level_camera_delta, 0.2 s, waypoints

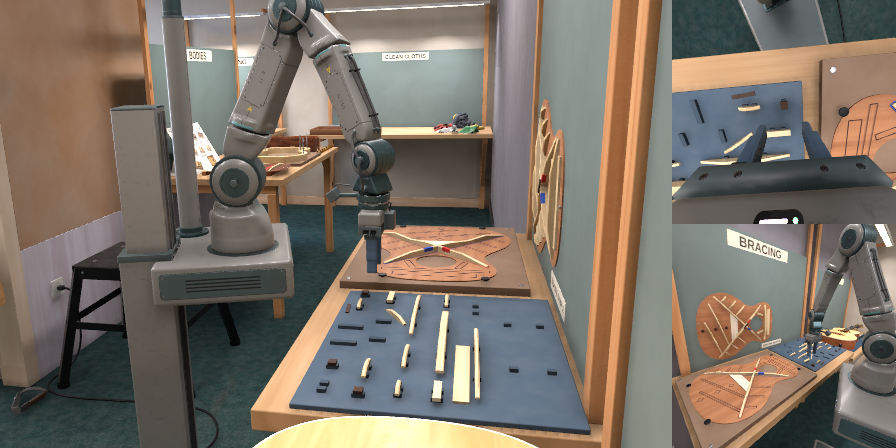R 70 394 1250, 0 100 1, 21 -1 98, 50. Base. Camera 482, -1 24 97, 100 3 0

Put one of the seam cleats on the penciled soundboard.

R489515505499500499483 B500500500
